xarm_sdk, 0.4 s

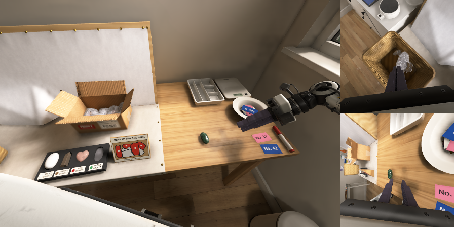R 535 -194 93, -17 69 -70, 17 -68 -71, 30. L 84 832 211, 8 33 -94, 98 -22 0, 3. Base. Head 15 48. Camera 146 20 530, 65 17 -74, 26 -97 0
right.set_servo_cartesian([534.8, -193.8, 93.3, -134.7, -0.1, 13.9])
right.set_gripper_position(198)
left.set_servo_cartesian([83.7, 832.3, 211.1, 179.7, -19.8, 77.6])
left.set_gripper_position(17)
base.move(0.0, 0.0, 0.0)
head.move(15.0, 47.9)

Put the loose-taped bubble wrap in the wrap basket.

right.set_servo_cartesian([534.6, -193.8, 92.7, -134.8, -0.1, 13.9])
left.set_servo_cartesian([70.2, 854.8, 150.0, 179.7, -19.9, 77.7])
left.set_gripper_position(0)
base.move(0.0, -0.1, 0.0)
